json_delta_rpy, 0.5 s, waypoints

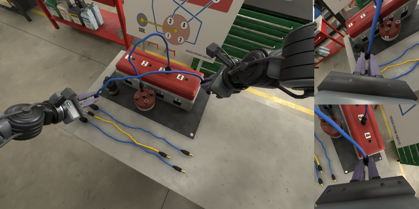R 457 -226 242, 46 9 -88, 66 -70 27, 15. L 507 181 185, 59 -49 -64, -80 -32 -50, 14. Base. Head -10 64. Camera 221 -11 636, 43 -8 -90, -17 -98 0

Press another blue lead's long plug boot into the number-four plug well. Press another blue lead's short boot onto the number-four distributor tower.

{"right": {"position": {"x": 61.4, "y": 8.7, "z": 8.0}, "rotation": {"roll": 19.6, "pitch": -7.9, "yaw": -27.0}, "grip": 0.00}, "left": {"position": {"x": -12.2, "y": -93.9, "z": 17.2}, "rotation": {"roll": -17.1, "pitch": 14.0, "yaw": 18.6}, "grip": 0.00}, "base": {"forward": 0.1, "left": 0.1, "turn_left": 0.0}, "head": {"pan": -0.1, "tilt": 0.0}}
